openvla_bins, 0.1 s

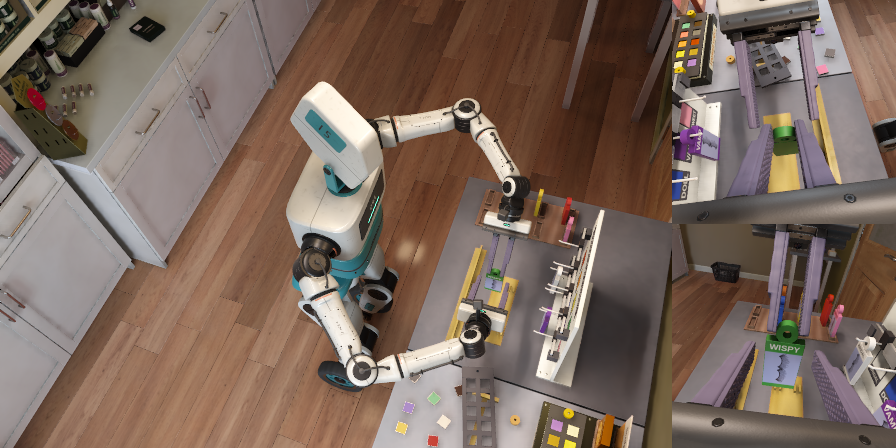R 463 178 1838, 39 -54 74, 92 25 -30, 71. L 473 137 1834, -13 93 34, -92 -24 31, 27. Base. Camera 1897, -13 -54 -83

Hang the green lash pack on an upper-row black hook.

131 125 133 128 128 128 140 128 128 128 128 128 128 49 128 128 128
